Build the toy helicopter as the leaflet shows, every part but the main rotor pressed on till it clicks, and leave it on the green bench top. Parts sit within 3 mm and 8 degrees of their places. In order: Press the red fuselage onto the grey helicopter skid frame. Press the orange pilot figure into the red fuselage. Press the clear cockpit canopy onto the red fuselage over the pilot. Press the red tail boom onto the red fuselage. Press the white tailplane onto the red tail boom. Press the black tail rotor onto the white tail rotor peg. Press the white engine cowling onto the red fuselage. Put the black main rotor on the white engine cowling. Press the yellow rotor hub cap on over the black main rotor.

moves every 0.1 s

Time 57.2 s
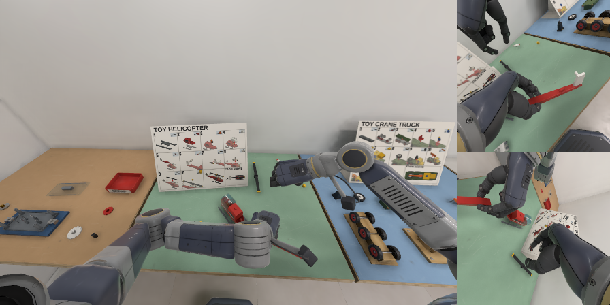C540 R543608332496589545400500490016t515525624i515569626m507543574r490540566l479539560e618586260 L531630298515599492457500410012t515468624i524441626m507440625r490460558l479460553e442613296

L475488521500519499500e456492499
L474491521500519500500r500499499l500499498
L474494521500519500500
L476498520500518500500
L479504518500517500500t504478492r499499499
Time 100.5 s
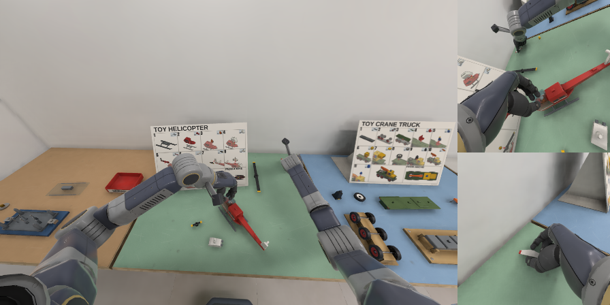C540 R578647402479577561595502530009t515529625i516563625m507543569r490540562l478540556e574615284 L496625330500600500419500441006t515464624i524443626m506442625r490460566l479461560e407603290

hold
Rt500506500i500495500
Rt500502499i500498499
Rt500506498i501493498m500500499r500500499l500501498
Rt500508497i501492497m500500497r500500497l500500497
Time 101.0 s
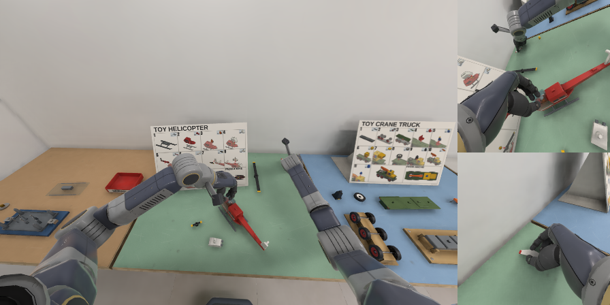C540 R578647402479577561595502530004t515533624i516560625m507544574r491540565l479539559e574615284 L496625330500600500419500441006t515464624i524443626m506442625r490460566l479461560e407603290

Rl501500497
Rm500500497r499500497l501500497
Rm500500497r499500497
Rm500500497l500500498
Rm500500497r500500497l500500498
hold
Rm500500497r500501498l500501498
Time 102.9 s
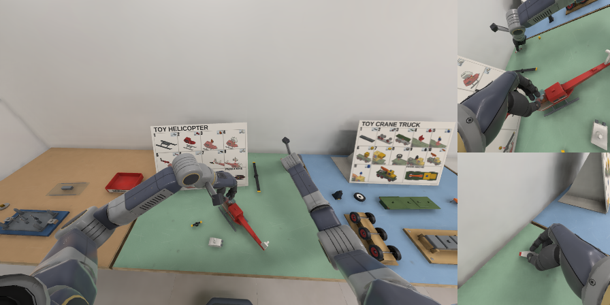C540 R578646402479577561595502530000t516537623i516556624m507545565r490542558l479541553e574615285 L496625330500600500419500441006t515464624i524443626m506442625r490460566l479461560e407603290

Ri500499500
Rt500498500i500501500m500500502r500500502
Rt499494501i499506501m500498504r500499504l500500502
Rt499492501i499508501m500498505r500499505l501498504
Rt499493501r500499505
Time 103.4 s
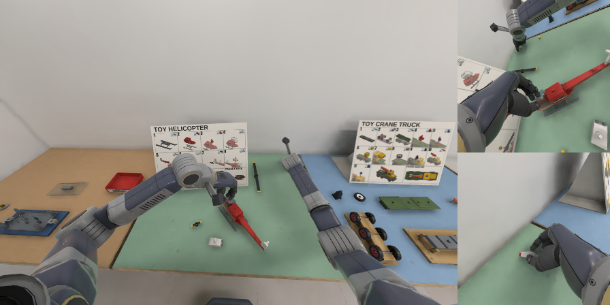C540 R578646402479577561595502530004t515532624i516561625m507542570r490541563l479540556e574615285 L496625330500600500419500441006t515464624i524443626m506442625r490460566l479461560e407603290

Rt499495501i499504500m499500502r500499503l500499503
Rt500498500m499501502
Rl500500501
R500499499499500500500l500500501
R499497500493499497500m500501501
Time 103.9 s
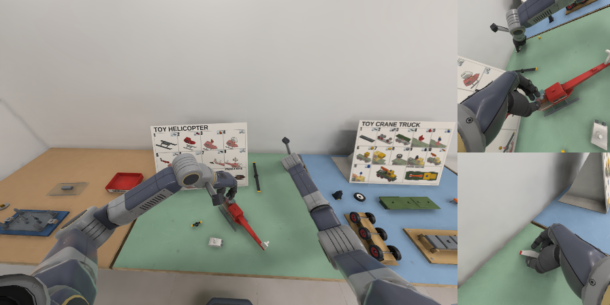C540 R578646402479577560595502530011t515528624i515565625m506543573r490540566l479539559e574615285 L496625330500600500419500441006t515464624i524443626m506442625r490460566l479461560e407603290

R499495501487498495500
R498494502485498494500
R498494502484498494500
R498494501484499494500
R498494501485499494500
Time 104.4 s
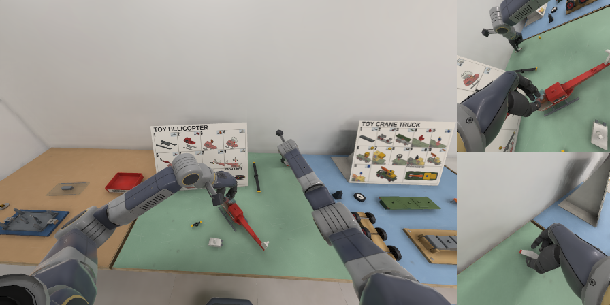C540 R577644402487592536595501533011t515528624i515566625m506543574r490540566l479539560e570603296 L496625330500600500419500441006t515464624i524443626m506442625r490460566l479461560e407603290

R499496500491499496500
hold
hold
hold
hold
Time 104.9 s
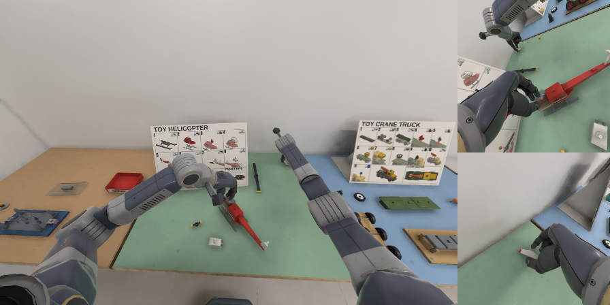C540 R577644402490595528594500533011t515528624i515566625m506543574r490540566l479539560e567598299 L496625330500600500419500441006t515464624i524443626m506442625r490460566l479461560e407603290

hold
R502502498
R504504497
R503503497
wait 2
Rt500504500i500496500
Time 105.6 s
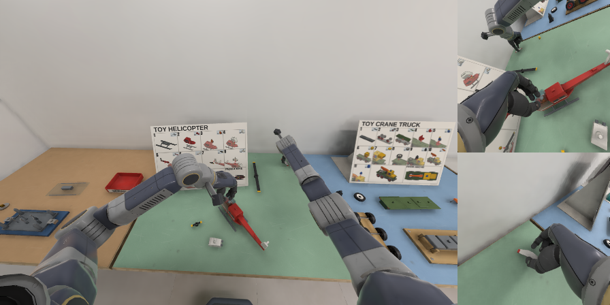C540 R579645402490595529594500533011t515528624i515566625m506543574r490540566l479539560e568599299 L496625330500600500419500441006t515464624i524443626m506442625r490460566l479461560e407603290

Ri500495500
Rt500504500i501494500
Rt500504500i501494500
Rt500504500i501494500
Rt500504500i500494500
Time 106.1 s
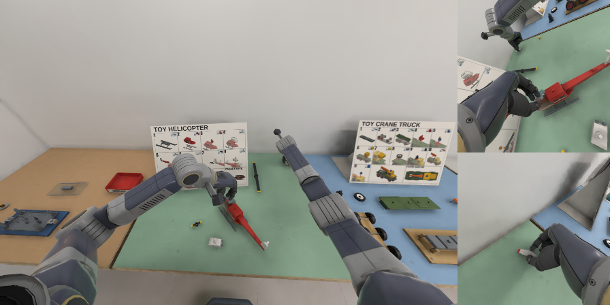C540 R578645402490595529594500533001t515534624i516557626m506544574r490540566l479539560e568599299 L496625330500600500419500441006t515464624i524443626m506442625r490460566l479461560e407603290

Rt500504500i500494500
R500499499t500504500i501495499
Rt500504500
Rt500504500
Rt500505500i500499500
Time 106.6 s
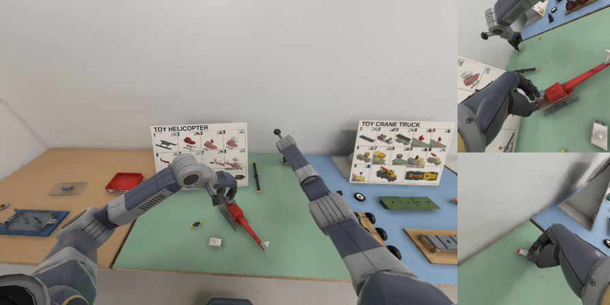C540 R578645402490595529594500533000t515539625i517552625m506544574r490540566l479539560e568599299 L496625330500600500419500441006t515464624i524443626m506442625r490460566l479461560e407603290

Rt500502499
Rt500505498i500495498m500500498r500501498l500500498
Ri501494498m500500497r500500497
Rm500500497r500500497l501500497
Rm500500497r500500497
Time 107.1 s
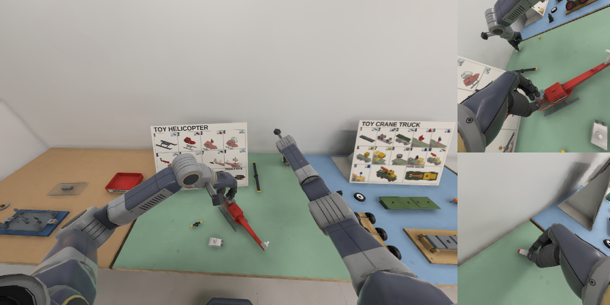C540 R578645402490595529594500533000t515540624i517552626m506544571r490540563l479539557e568599299 L496625330500600500419500441006t515464624i524443626m506442625r490460566l479461560e407603290

Rm500500497l500501498
Rr500501498
hold
hold
R500498498
R500497498
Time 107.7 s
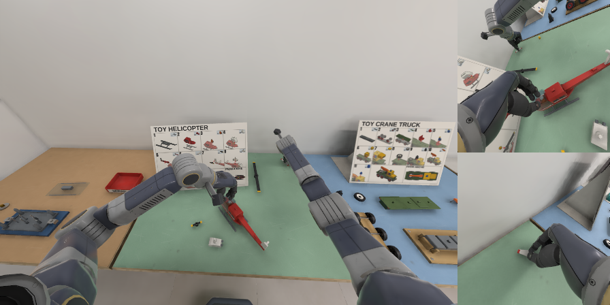C540 R579645402490595529594500533000t515540624i517552626m506544569r490541561l479540555e568599299 L496625330500600500419500441006t515464624i524443626m506442625r490460566l479461560e407603290

R500496499
R500496499i501494498
Rm500500499l500500499
Rt501506498
hold
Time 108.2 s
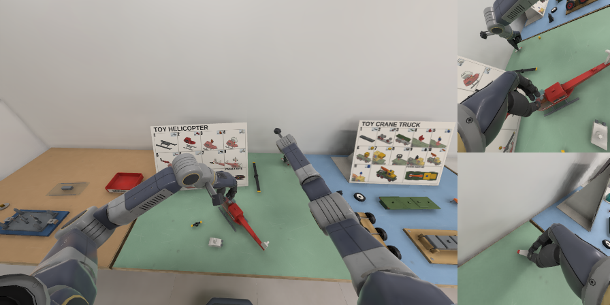C540 R579644402490595529594500533000t515540624i517552626m506544568r490541561l478540555e568599299 L496625330500600500419500441006t515464624i524443626m506442625r490460566l479461560e407603290

Rr499501499
R500497499i501493498
R500490499m500500499
R499483497500499500500e506495501
R495482490500493501500r500500499l501501499
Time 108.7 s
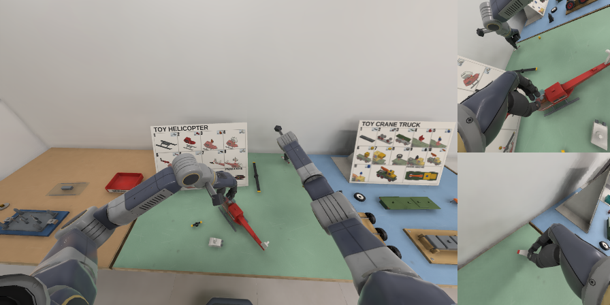C540 R578639401489595528594500535000t515539624i517551626m506544567r490542560l478540554e570598299 L496625330500600500419500441006t515464624i524443626m506442625r490460566l479461560e407603290

R491484482500487501500t501507498
R486486474500484501500i501493498
R483486469500482501500t501508498m500501499r500500499
R481488466499481501500i501493497m500501498l500500499
R479489465499481501500r500501499
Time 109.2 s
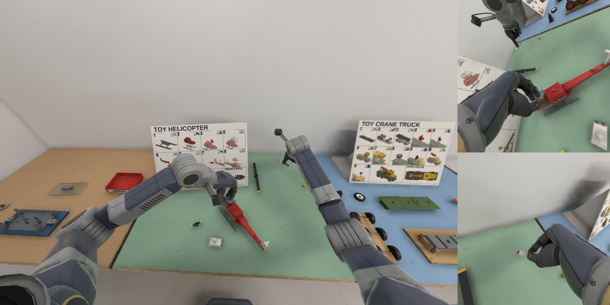C540 R569632386479595523578502563000t515539625i518549625m506545565r490542559l478541553e578610287 L496625330500600500419500441006t515464624i524443626m506442625r490460566l479461560e407603290

R478490464499481501500t501509497r500501499
R478491462499481501500e509515478
R478491462499481501500r500500499
R477491462499481501500 L500499499
R477492461499481501500
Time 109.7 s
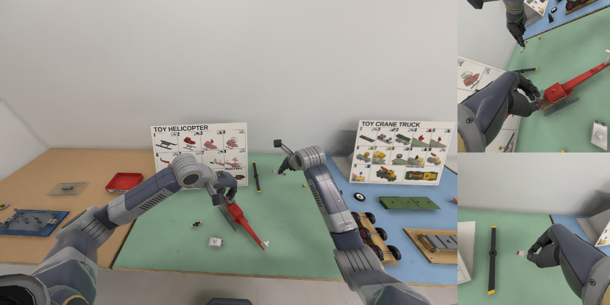C540 R556627365471595513551503586000t515538625i518548625m506545565r490542558l478541552e582620274 L496625330500600500419500441006t515464624i524443626m506442625r490460566l479461560e407603290

R476493461498481501500
R476493461498481501500
R476494461499481501500e502507484
R476494461499481500500
R477494460498481500500
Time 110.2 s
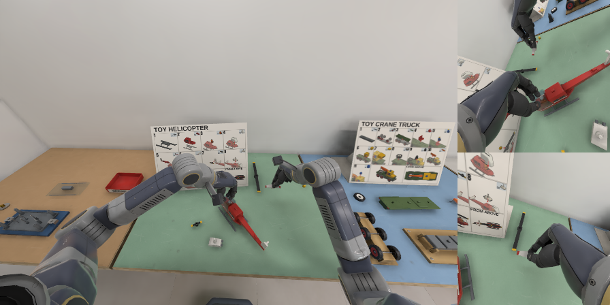C540 R543624343468595501518505598000t515538625i518548625m506545565r490542557l478541552e582625265 L496625330500600500419500441006t515464624i524443626m506442625r490460566l479461560e407603290

R476496461498480501500
R476496462499480501500
R477497462499481500500
R478498462498481500500
R478498463498481500500
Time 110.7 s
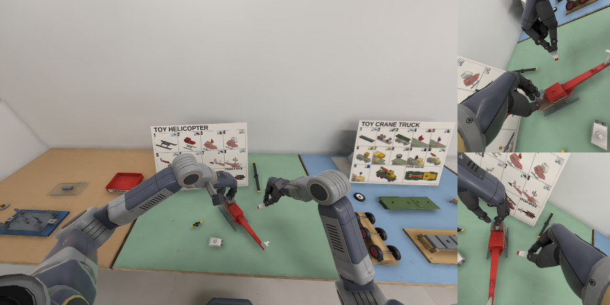C540 R531622322470595488482507598000t515538625i518548625m506545565r490542557l478541552e579629258 L496625330500600500419500441006t515464624i524443626m506442625r490460566l479461560e407603290

R478499464498481500500e498503494
R479501466498482500500e498503494
R482502469499482500500e497504494
R485504473499483500500
R489507478499485500500
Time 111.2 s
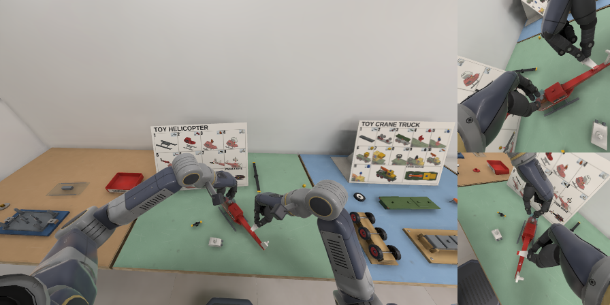C540 R521623305476595477450508586000t515538625i518548625m506545565r490542557l478541552e577631255 L496625330500600500419500441006t515464624i524443626m506442625r490460566l479461560e407603290

R495515486499491500500
R500521493
R501514497
R500504499
hold
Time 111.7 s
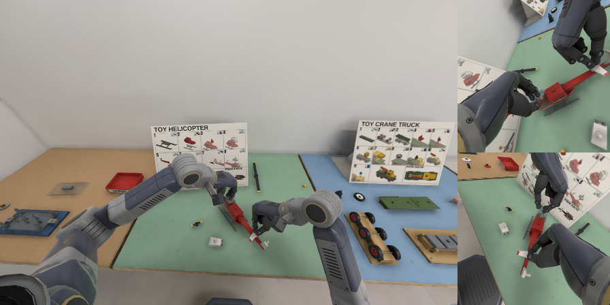C540 R521630303478594475446509584000t515538625i518548625m506545565r490542557l478541552e572635247 L497625330500600500419500441006t515464624i524443626m506442625r490460566l479461560e407603290

hold
R501502500497501501500
R501503500493501501500
R501503501492501501500
R502503501492501501500
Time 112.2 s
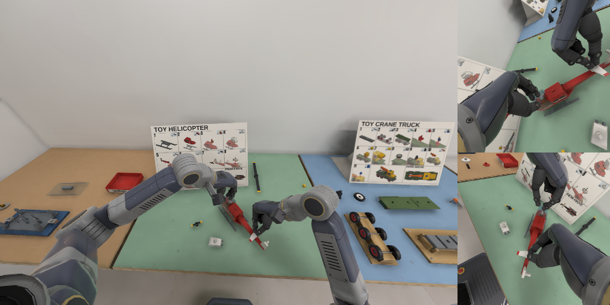C540 R521631303476591467447516583000t515538625i518548625m506545565r490542557l478541552e573634249 L496625330500600500419500441006t515464624i524443626m506442625r490460566l479461560e407603290

R502502500
hold
R500500499500500500500
hold
L500500499
R500500499499500501500 L501502499500499501500
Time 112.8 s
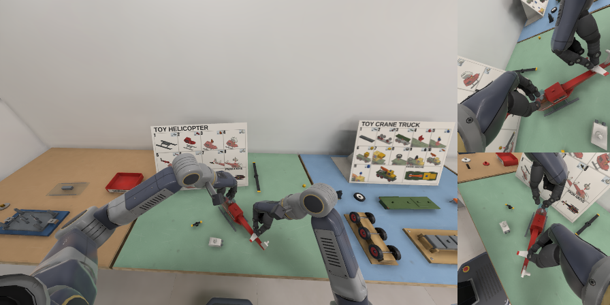C540 R522631303475590464447519583000t515538625i518548625m506545565r490542557l478541552e574634250 L497625330500600500419500441006t515464624i524443626m506442625r490460566l479461560e407603290

R500500499499501502500 L501504500
R500501499 L501505499
R499502499 L500504499
R499502499 L499502499
R500502499
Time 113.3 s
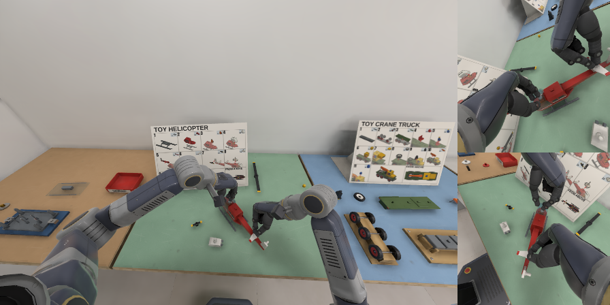C540 R521632303473589464447518583000t515538625i518548625m506545565r490542557l478541552e573634249 L497627330500600500420499440006t515464624i524442626m506442625r490460566l479461560e408604290

R500503499
R500504499
R500504499 Li500500499
R500504499
R500505499
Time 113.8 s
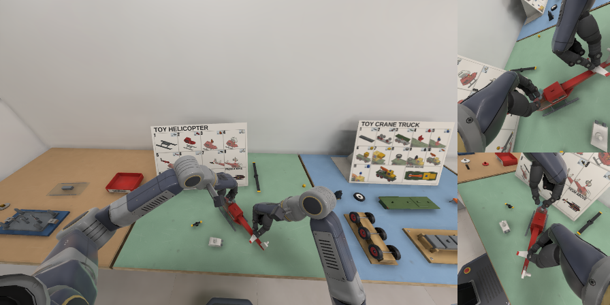C540 R521634303473589464447518583000t515537625i518547624m506545565r490542557l478541552e572635247 L497627330500600500420499440006t515464624i524443625m506443625r490460566l479461560e407604290

R500505499
L500501500m500500501
hold
R500500499 Li500500501
R500497499
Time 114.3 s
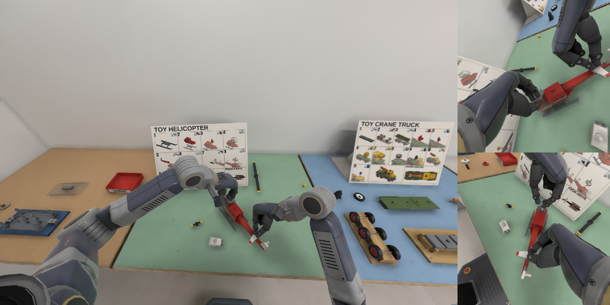C540 R522634303473589464447518583000t515537625i518547624m506545565r490542557l478541552e572635247 L497627330500600500420500440005t515464625i524443625m506444625r490460566l479461560e408604290

R499495499 L499499500m500498502
R500495499 L500496499
R500496498t501510497i500497499 Lm500499500
Rt501508498i500498500m500500501r500500501 L500498498m500500499
R500499499l500500501
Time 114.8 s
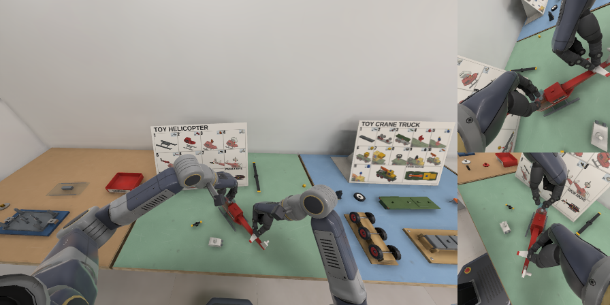C540 R521632303473589464447518583000t515538625i517550625m506545565r490542558l478541552e573634248 L497626330499600500420499440006t515464625i524443626m506442626r490460566l479461560e408603290

Rt501508498
Rm500499501r500499501
hold
Ri501494498
R500499499t501507498
R500497499
R500497499t501507498r500501500
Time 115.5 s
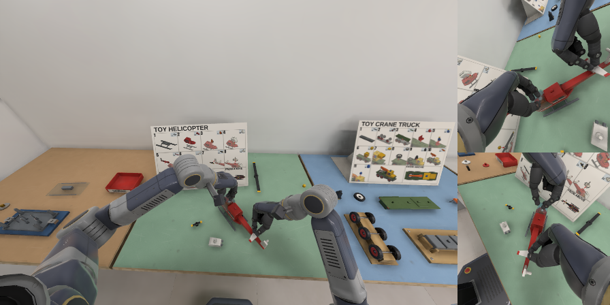C540 R522632303473589463447518583000t515540625i517551626m506544567r490541559l478541553e573634249 L497626330499600500420499440006t515464625i524443626m506442625r490460566l479461560e408603290

Ri501493498
R500499499t501507498m500501499r500501499
hold
hold
Rl501500499
R500501499t501508497i500493497m500500499
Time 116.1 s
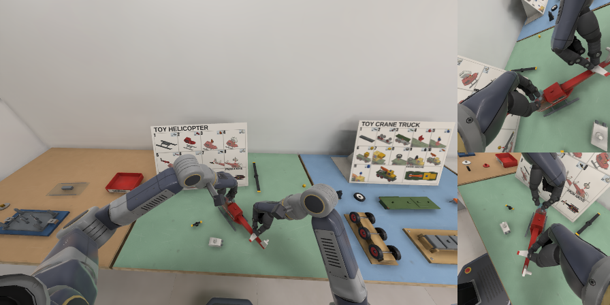C540 R521631303473589463447518583000t515540625i517550625m506545566r490542558l478541553e573634249 L497626330499600500420499440006t515464625i524443626m506442625r490460566l479461560e408603290

R500503499r500500499
R500503499i501493498
hold
Rt501507499i500499500m500499503r500499502l500499502
R500500499t502511498i501494498
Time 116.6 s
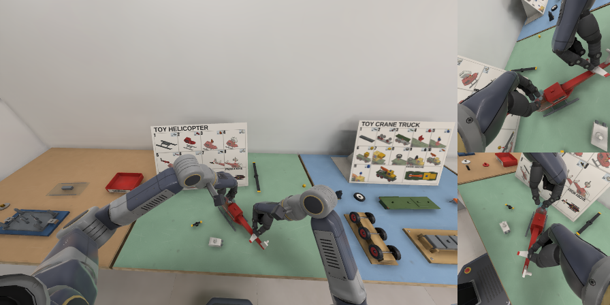C540 R521632303473589463448518583000t514539625i517550625m506544566r490542559l479540553e572634248 L497626330499600500420499440006t515464625i524443626m506442625r490460566l479461560e408603290

Rm500500501r500500501l500500501
Rt501507498i500496499m500501500
Rt501505498i500497499m500500502r500500502l500500501
Rm500499503r500499503l501499503
Rt501506498m500499503r500499503
Rt502507498i501495498
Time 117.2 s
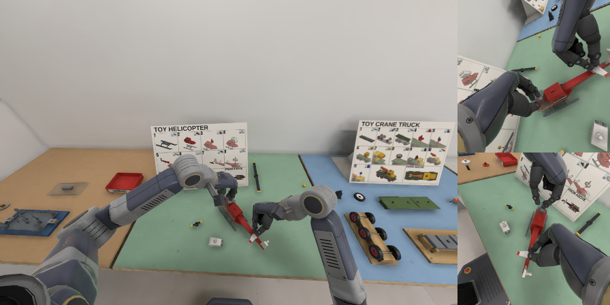C540 R521633303473589463447518583000t514540625i517550625m506543570r490541562l479539557e572634248 L497626330499600500420499440006t515464625i524443626m506442625r490460566l479461560e408603290

hold
Rt501505499i500498500
Rt501504499i500501500m500500502r500500501l500500501
Rt501505499i500499500r500500502
Rt502511497i502490497m500500499r500500499l500501499
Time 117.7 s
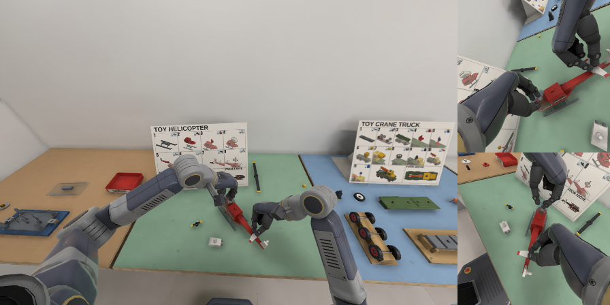C540 R521633303473589463447518583000t514540625i517552626m506543572r490541564l479539558e572634248 L497626330499600500420499440006t515464625i524443626m506442625r490460566l479461560e408603290

Rt501509497i501491497
Rt501502499i500498499m500501500r499500500l500500501
Rt501494499i499507500m500500503r500500502
Rt501492500i499509500m500500504r500500502l500499503
Ri499508500r500500502
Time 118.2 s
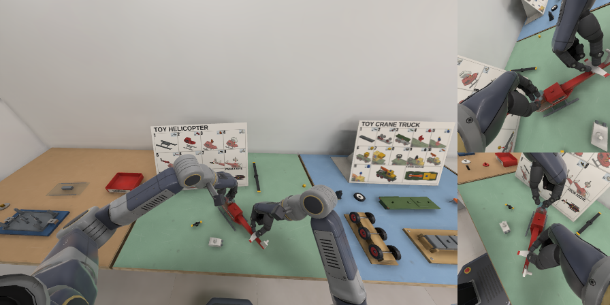C540 R521633303473589463447518583000t515535624i516558625m506543574r490541564l479539559e572634248 L497626330499600500420499440006t515464625i524443626m506442625r490460566l479461560e408603290

Rt500496500
hold
hold
R501490501 L500493499
R503473504e522486527 L500480499
R501466505502498501500 L496474499
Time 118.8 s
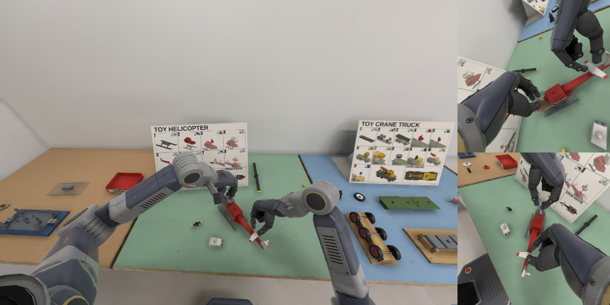C540 R522627304473589464447518583004t515533624i516560625m506544574r490541565l478539559e577632254 L497622330500600500420499440006t515464625i524443626m506442625r490460566l479461560e408601292

R496473503507493502500 L487478498
R489482501511490503500 L478484497
R485487500512489503500 L471488496
R483491500513488502500 L467494496e479500481
R483495501514487502500 L467498496
